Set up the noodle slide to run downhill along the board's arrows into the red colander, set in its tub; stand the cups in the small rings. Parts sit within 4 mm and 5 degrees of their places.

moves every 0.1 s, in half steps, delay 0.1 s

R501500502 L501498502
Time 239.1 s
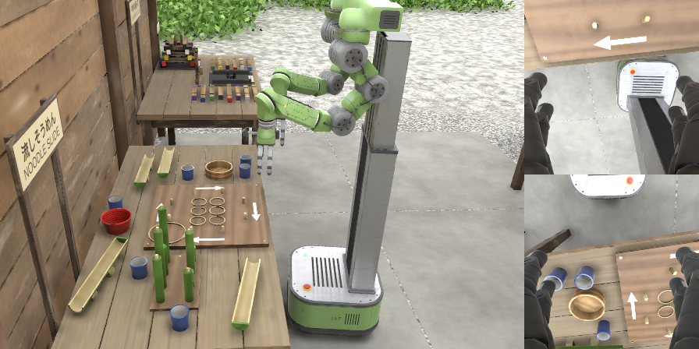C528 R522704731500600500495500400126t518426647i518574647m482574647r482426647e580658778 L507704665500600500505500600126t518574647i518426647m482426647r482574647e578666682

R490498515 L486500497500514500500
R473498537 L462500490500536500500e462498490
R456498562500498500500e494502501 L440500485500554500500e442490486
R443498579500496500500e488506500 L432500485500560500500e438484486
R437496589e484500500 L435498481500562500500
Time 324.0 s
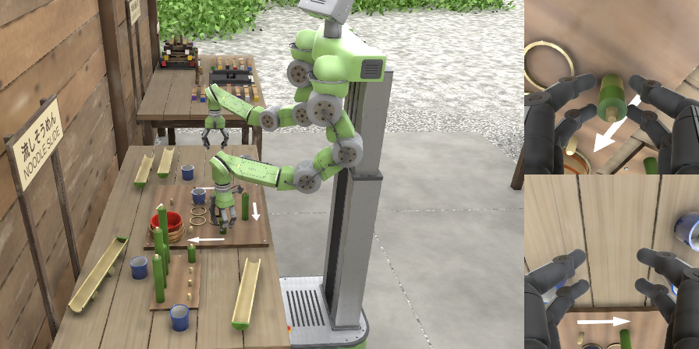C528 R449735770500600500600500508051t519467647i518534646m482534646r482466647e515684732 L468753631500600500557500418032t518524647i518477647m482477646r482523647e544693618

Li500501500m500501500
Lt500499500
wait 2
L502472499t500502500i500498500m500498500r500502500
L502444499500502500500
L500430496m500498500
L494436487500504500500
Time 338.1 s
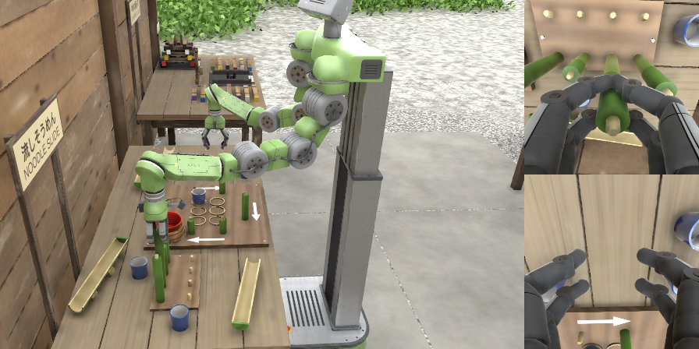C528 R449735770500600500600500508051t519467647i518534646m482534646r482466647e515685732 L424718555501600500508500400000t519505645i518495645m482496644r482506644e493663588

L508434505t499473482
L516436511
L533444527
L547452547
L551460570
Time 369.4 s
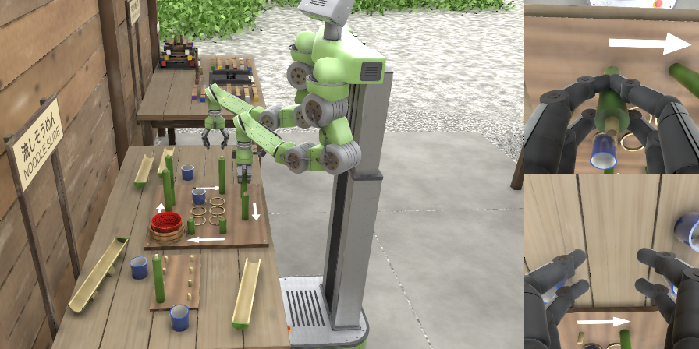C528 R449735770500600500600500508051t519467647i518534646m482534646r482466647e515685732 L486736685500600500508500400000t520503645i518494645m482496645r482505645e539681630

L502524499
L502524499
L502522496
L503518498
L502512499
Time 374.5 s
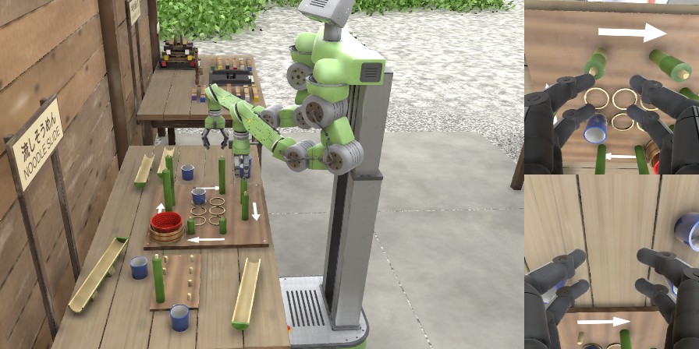C528 R449735770500600500600500508051t519467647i518534646m482534646r482466647e515684732 L483722679500600500508500400034t518525647i518475647m482474647r482525647e539679629

L456482396
L454488392
L454492392
L452492393
L452492393
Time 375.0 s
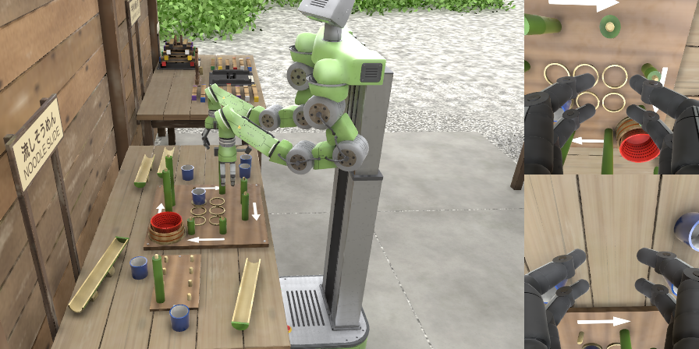C528 R449735770500600500600500508051t519467647i518534646m482534646r482466647e515684732 L470717650501600501508501400034t518525647i518475647m482474647r482525647e539677623

L453492391
L453492391
L454492392
L455490391
L455486391
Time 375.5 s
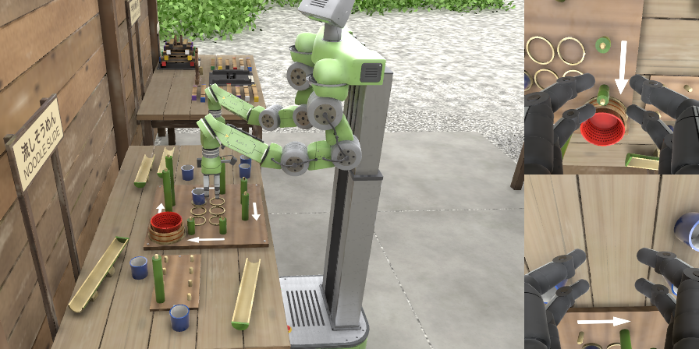C528 R449735770500600500600500508051t519467647i518534646m482534646r482466647e515684732 L459716626501600501508501400034t518525647i518475647m482474647r482525647e532677618

L458484392
L460482391
L460482391
L459480389e447476459
Re497506502 L458478392e450462456
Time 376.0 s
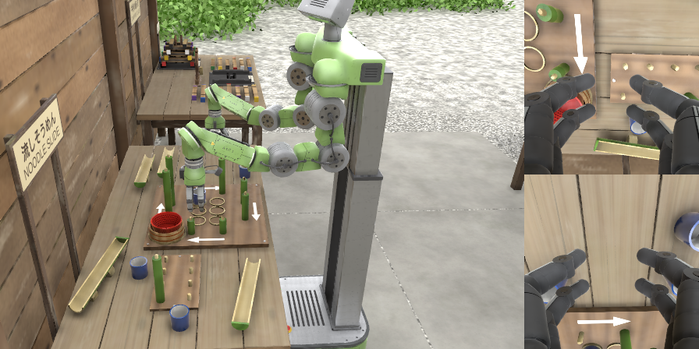C528 R449735770500600500600500508051t519467647i518534646m482534646r482466647e516684732 L447711595501600501508501400034t518525647i518475647m482474647r482525647e520674610

L458478392e449460451
L460480391e447466450
L458478392
L458482392
L458484392
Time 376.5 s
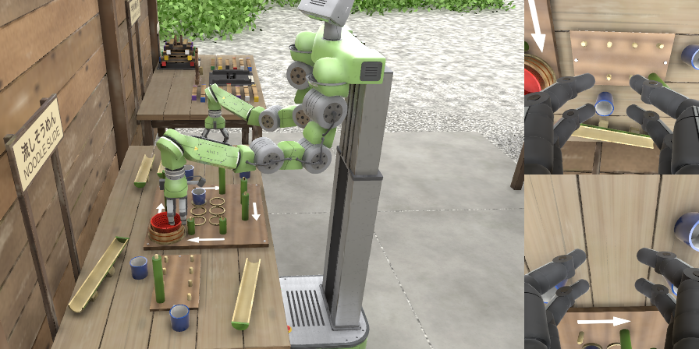C528 R449735770500600500600500508051t519467647i518534646m482534646r482466647e515684732 L437706568501600501508501400034t518525647i518475647m482474647r482525647e506664597

L459488394
L462496402
L467506415
L475518436
L483528456
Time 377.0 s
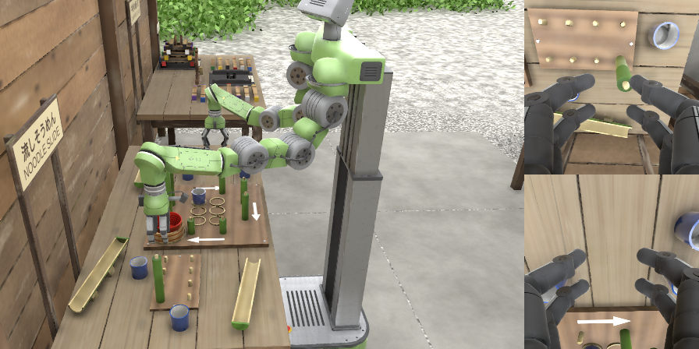C528 R449735770500600500600500508051t519467647i518534646m482534646r482466647e516684732 L427706542501600501508501400034t518525647i518475647m482474647r482525647e493656582

L491538477
L496538493
L498526501
L500510504
hold
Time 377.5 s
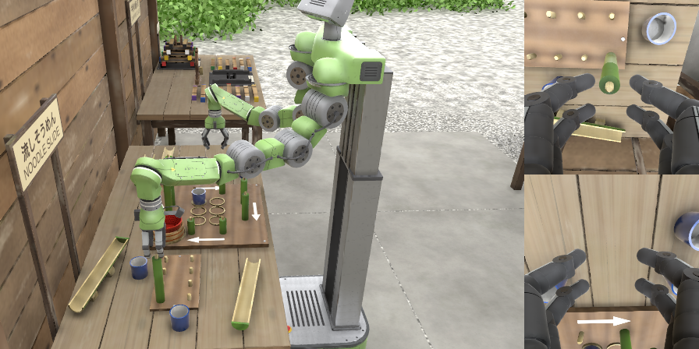C528 R449735770500600500600500508051t519467647i518534646m482534646r482466647e516684732 L425714538501600501508501400034t518525647i518475647m482474647r482525647e491658578

hold
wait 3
L502498503
hold
hold
hold
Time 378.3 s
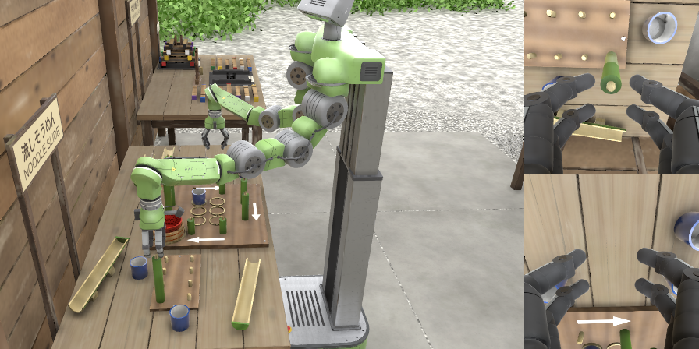C528 R449735770500600500600500508051t519467647i518534646m482534646r482466647e516684732 L425714538500600500508500400034t518525647i518475647m482474647r482525647e491658579

L504516502t500495500i500506500m500505500r500495500
L504538502
L504562502t500495500i500506500m500505500r500495500
L503570501t500495500i500506500m500505500r500495500
L503562501t500495500i500506500m500505500r500495500
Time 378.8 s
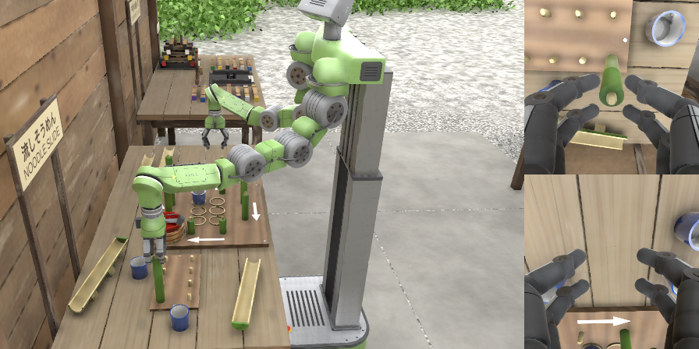C528 R449735770500600500600500508051t519467647i518534646m482534646r482466647e516684732 L425723539501600501508500400023t518520647i518481647m482479647r482520647e491662579

L503540501t500495500i500506500m500505500r500495500
L503518501t500495500i500506500m500505500r500495500
Lt500495500i500506500m500505500r500495500
Lt500495500i500506500m500505500r500495500
Lt500495500i500506500m500506500r500495500
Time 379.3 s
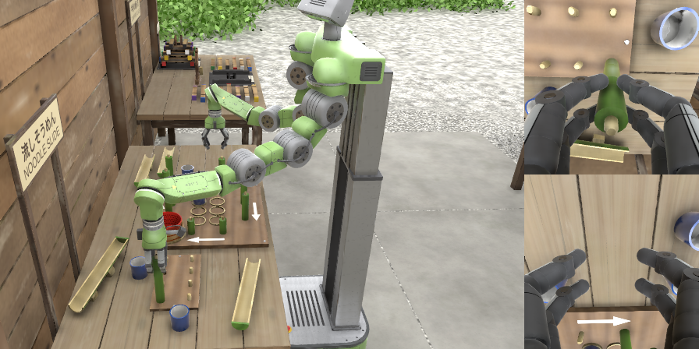C528 R449735770500600500600500508051t519467647i518534646m482534646r482466647e516684732 L425731539501600500508500400008t518513647i518489647m482486647r482514647e491665579

Lt500495500i500506499m500506500r500495500
Lt500495500i500501499m500501500r500499500
Lt500494497i500510495m500509496r500490496
Lt500484491i500526485m500525486r500474486
Lt500475483i500539472m500538473r500462473
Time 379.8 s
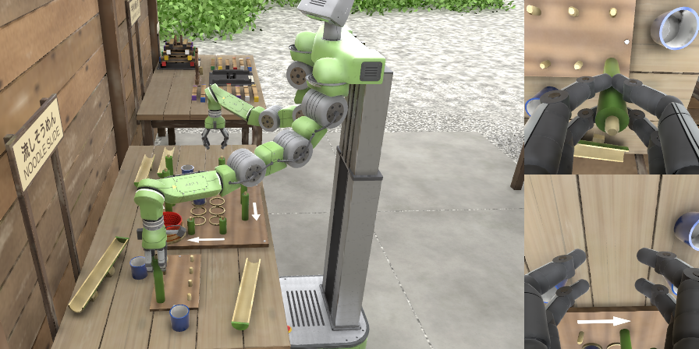C528 R449735770500600500600500508051t519467647i518534646m482534646r482466647e516684732 L425731539500600500508500400000t519507647i518493647m482490647r482510647e491666579

Lt500472481i500542468m500538471r500461471
L503494501i500541469m500537473
L503470501r500463472
L501446502
L502434508
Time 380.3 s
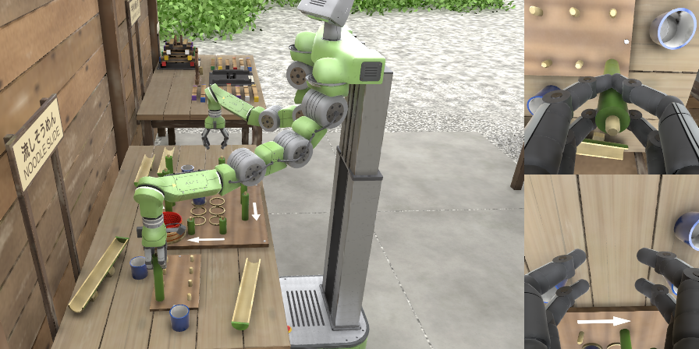C528 R449735770500600500600500508051t519467647i518534646m482534646r482466647e516684732 L425728539500600500508500400000t520505645i518495646m482496644r482505645e491665579

L504436519500502500500
L505444544e505498523
L505454567
L506466592
L506472606
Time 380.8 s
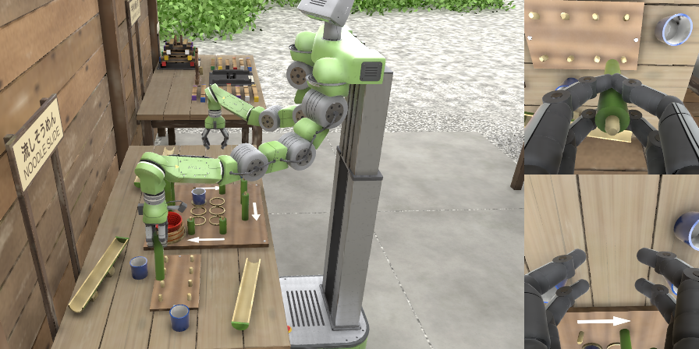C528 R449735770500600500600500508051t519467647i518534646m482534646r482466647e516684732 L426714548500600500507500400000t520505645i518495646m482496644r482505645e493663583

L506480615502502499500
L507486617
L510490618502502499500
L509492619
L507494617502502499500
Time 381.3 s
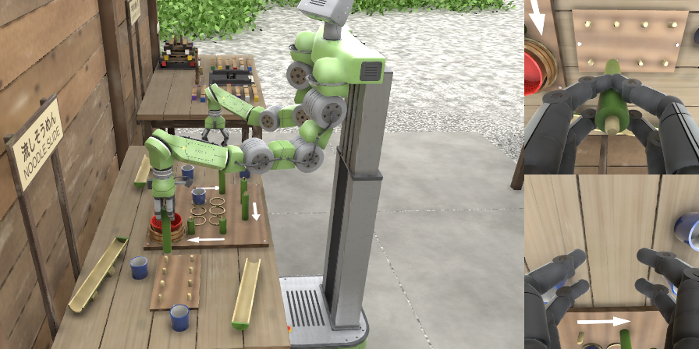C528 R449735770500600500600500508051t519467647i518534646m482534646r482466647e516684732 L427710574500600499506499400000t520505645i518495646m482496644r482505645e499665598

L507494617
L507494617
L507494617
L509494616e506498545
L508494614502502499500e504500545
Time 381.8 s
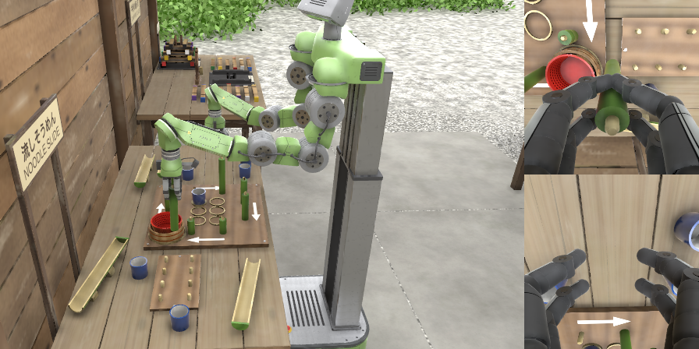C528 R449735770500600500600500508051t519467647i518534646m482534646r482466647e515684732 L428708604500600499506499400000t520505645i518495646m482496644r482505645e503664612

L508494614
L508494614
L508494614
L508494614
L508494614
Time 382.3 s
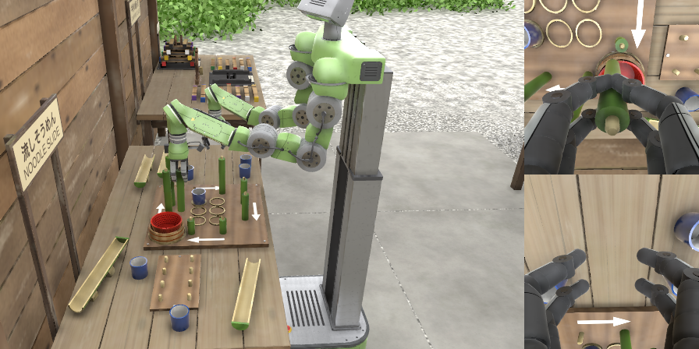C528 R449735770500600500600500508051t519467647i518534646m482534646r482466647e515684732 L430707637500600499505499400000t520505645i518495646m482496644r482505645e504663623

L507494612
L507496612501498502500
L507498612
L505498614503498501500
L505498614e480484556
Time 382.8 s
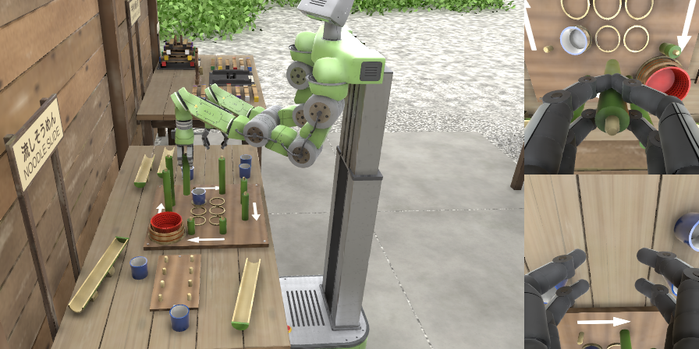C528 R449735770500600500600500508051t519467647i518534646m482534646r482466647e516684732 L431706667500600499506499400000t520505645i518495646m482496644r482505645e502659636

Re498500501 L507502612e478488560
Re498496501 L506506611500498500500e479486562
Re498492501 L505512602e480488559
L505520590501498502500
L505530567
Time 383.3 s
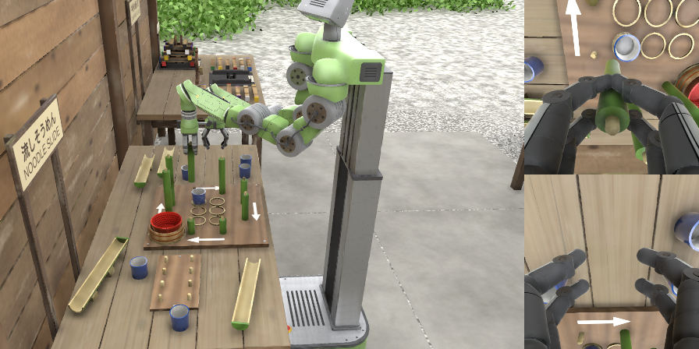C528 R449735770500600500600500508051t519467647i518534646m482534646r482466647e516684732 L432708693501600499507499400000t520505645i518495646m482496644r482505645e496654652

L504538545
L502544522
L501540506
L502524499
L503508498
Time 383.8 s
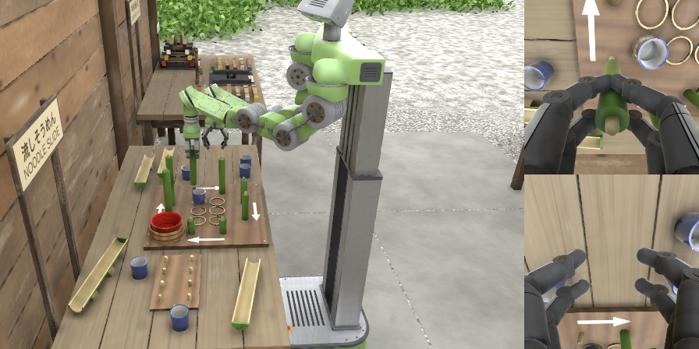C528 R449735770500600500600500508051t519467647i518534646m482534646r482466647e516684732 L432719704500600499508499400000t520505645i518495646m482496644r482505645e495656659

hold
hold
hold
L502498496
L503498493
hold
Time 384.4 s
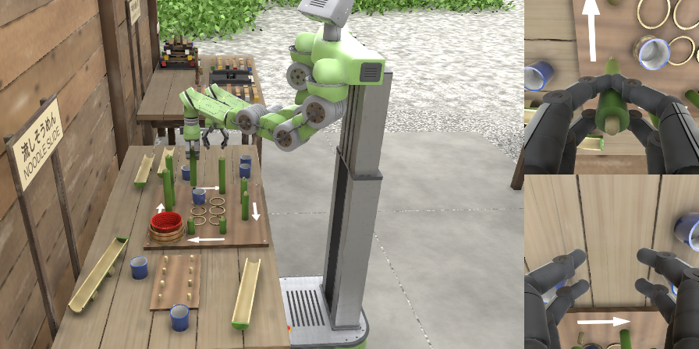C528 R449735770500600500600500508051t519467647i518534646m482534646r482466647e516684732 L432719704500600500508500400000t520505645i518495646m482496644r482505645e495657659

hold
hold
L504508500502500499500
L505518501
L504522500
L504518500
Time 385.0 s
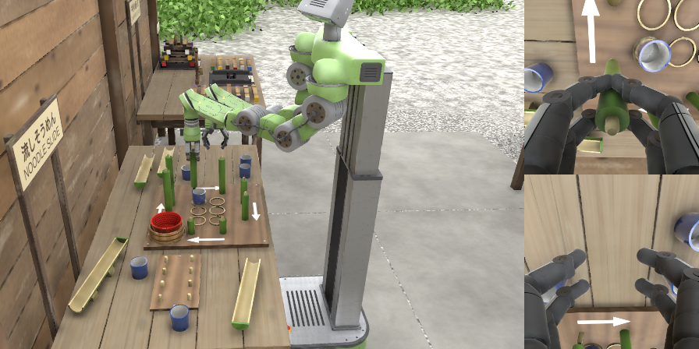C528 R449735770500600500600500508051t519467647i518534646m482534646r482466647e516684732 L432720704501600500508500400000t520505645i518495646m482496644r482505645e495658658

L503520498
L503524498
L502524496
L503522498
L503516498
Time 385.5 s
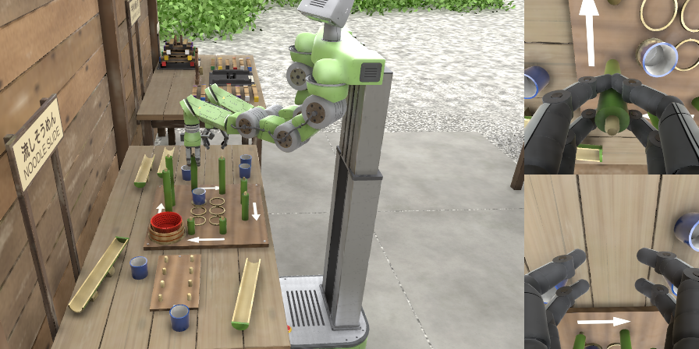C528 R449735770500600500600500508051t519467647i518534646m482534646r482466647e516684732 L433727704501600500508500400000t520505645i518495646m482496644r482505645e495661658

L502510499
hold
hold
hold
Lt499477485i500536473m500532477r500467476
Lt499492494i500517489m500514491r500485491
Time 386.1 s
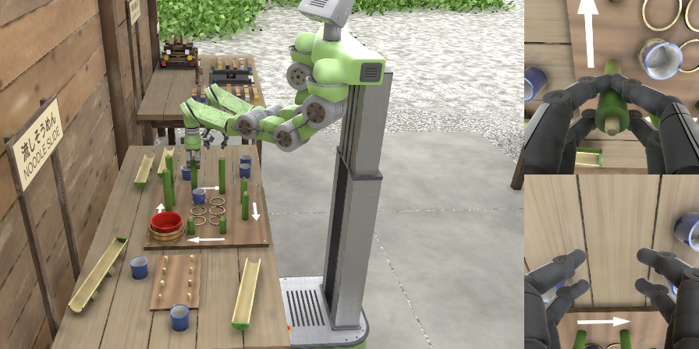C528 R450735770500600500600500508051t519467647i518534646m482534646r482466647e516684732 L432730704501600500508500400000t520505645i518495646m482496644r482505645e495662658

Lt499511500i500491499m500490500r500508500
Lt499518502i500482501m500481502r500517502
Li500480502m500481503r500519502
L503498498i500484502m500486503r500516502
Li500494501m500495501r500505501
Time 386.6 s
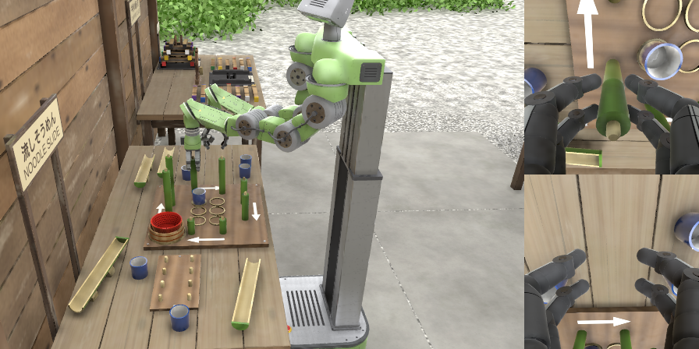C528 R449735770500600500600500508051t519467647i518534646m482534646r482466647e516684732 L432730704501600500508500400027t519522647i518479646m482479646r482522646e495662658

Li500499500m500499500
Li500502500m500501500r500498500
hold
hold
hold
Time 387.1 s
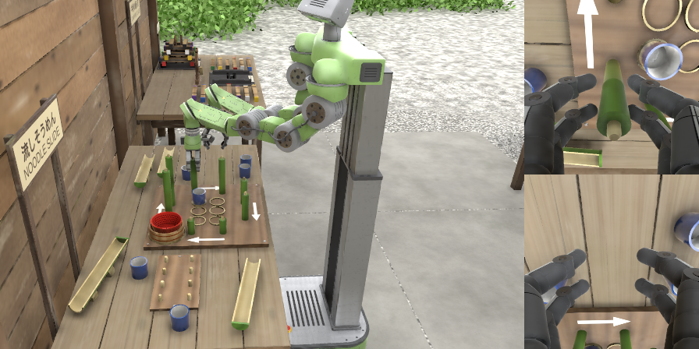C528 R449735770500600500600500508051t519467647i518534646m482534646r482466647e516684732 L433730704501600500508500400030t519523647i518477647m482477647r482524647e495662658

hold
hold
hold
hold
hold
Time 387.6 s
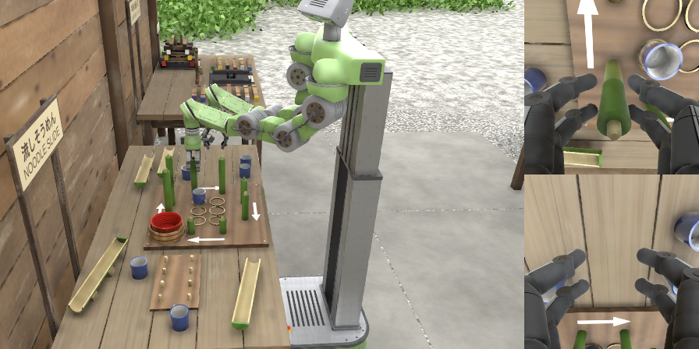C528 R449735770500600500600500508051t519467647i518534646m482534646r482466647e516684732 L433730704501600500508500400030t519523647i518477647m482477647r482524647e495662658

hold
hold
hold
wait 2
L503472498t500504500i500495500m500495500r500504500
L503444498t500510500i500490500m500490500r500509500
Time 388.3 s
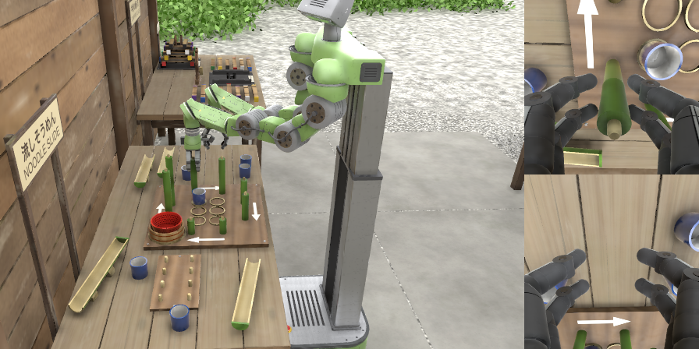C528 R449735770500600500600500508051t519467647i518534646m482534646r482466647e516684732 L433730704501600500508500400030t519523647i518477647m482477647r482524647e495662658

L502424499t500515500i500485500m500485500r500515500
Re497498502 L503424493500498500500t500517500i500483500m500483500r500517500e496474500
L506430482500494500500t500514500i500484500m500485500r500515500e500484493
Re498504501 L512446465499490498500
L518462440499486498500
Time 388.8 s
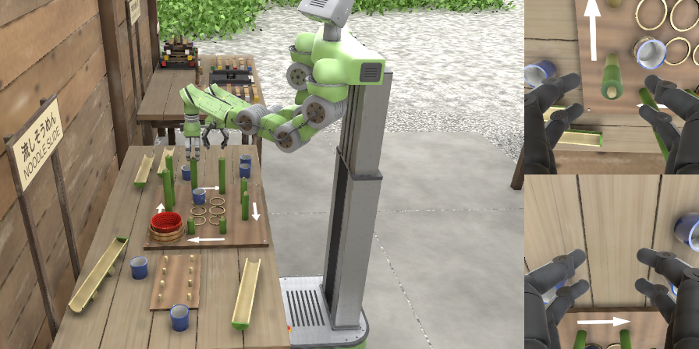C528 R449735770500600500600500508051t519467647i518534646m482534646r482466647e516683732 L433714703500600501509501400069t519543647i518458647m482458647r482542647e496657657

L522472417499480498500
L528482399500474500500
L531490388500470500500
L531500385499470498500
L531502385499470498500
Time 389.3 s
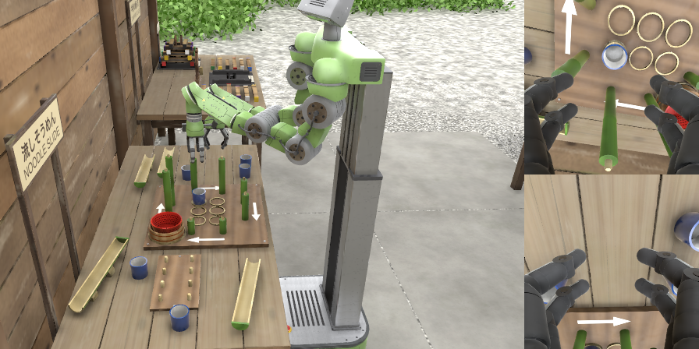C528 R449735770500600500600500508051t519467647i518534646m482534646r482466647e516684732 L438707682499600501528501404078t519547647i518453647m482454647r482546647e504660644

L532506387498470497500
L532508387498470497500
L531510388497470499500
L530510391497472499500
L527510402499474498500
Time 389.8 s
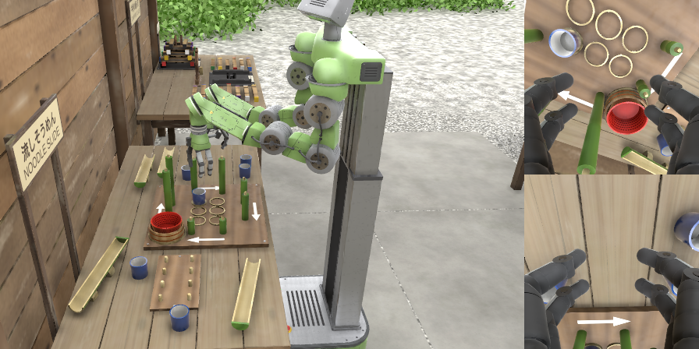C528 R449735770500600500600500508051t519467647i518534646m482534646r482466647e515684732 L446708654500600501552501414078t519547647i518453647m482454647r482546647e517663629

L524508413499478498500
L520508432499482498500
L516504449497486499500
L509502472
L504500488
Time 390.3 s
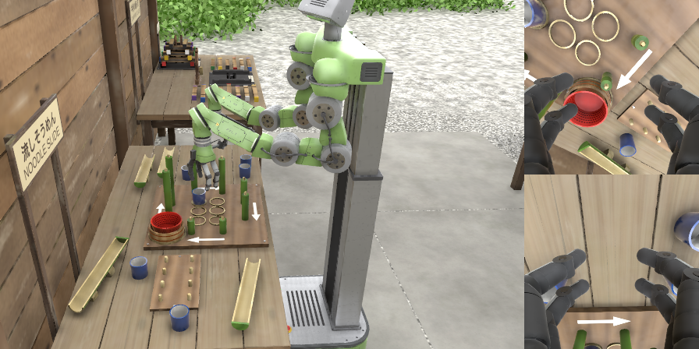C528 R449735770500600500600500508051t519467647i518534646m482534646r482466647e515684732 L451710635500600500566500425078t519547647i518453647m482454647r482546647e524670622

L503500498500500500500
hold
Le489518502
hold
hold
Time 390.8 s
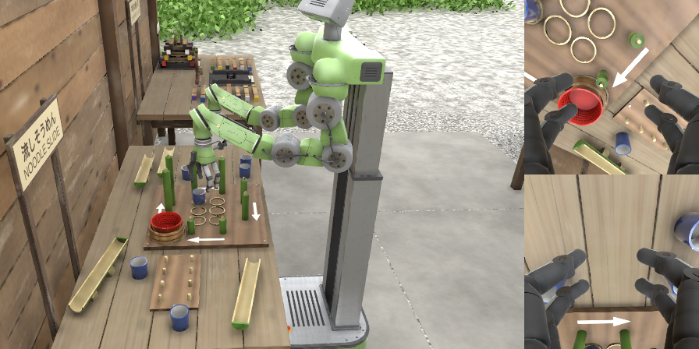C528 R449735770500600500600500508051t519467647i518534646m482534646r482466647e515684732 L451710633500600500567500426078t519547647i518453647m482454647r482546647e524670621

hold
B506501500
B517504500
B529507500
B540510500
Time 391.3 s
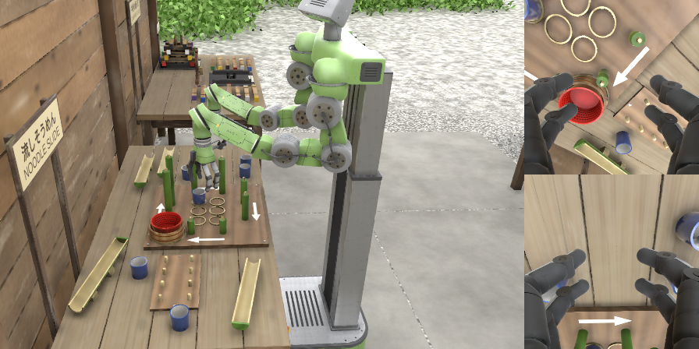C528 R449735770500600500600500508051t519467647i518534646m482534646r482466647e513684731 L451710633500600500567500426078t519547647i518453647m482454647r482546647e521671620

B548512500
B552513499
B553513499
B550512500
B545511500
